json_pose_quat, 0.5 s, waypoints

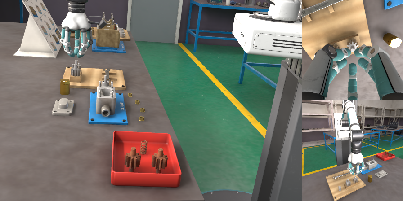R 723 -73 120, 0 0 -100, 86 52 0, 24, tips 0 -20 147, 19 -6 147, 11 16 146, -12 16 147, -19 -6 147. Camera 346 1198 441, 6 -94 -35, -99 -10 9
{"arm": {"position": [0.723, -0.073, 0.120], "rotation": [0.000, 0.491, 0.871, -0.002], "gripper": 0.024, "thumb": [0.000, -0.020, 0.147], "index": [0.019, -0.006, 0.147], "middle": [0.011, 0.016, 0.146], "ring": [-0.012, 0.016, 0.147], "little": [-0.019, -0.006, 0.147]}}

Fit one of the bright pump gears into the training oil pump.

{"arm": {"position": [0.725, -0.074, 0.075], "index": [0.019, -0.007, 0.146]}}
